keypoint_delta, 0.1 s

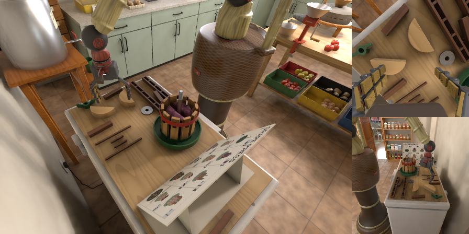R -246 563 622, 4 100 3, 99 -4 10, 119. Base. Camera 674, 4 73 68, 100 -6 0

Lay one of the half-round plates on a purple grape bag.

R451537502479496506506504485 B500500500
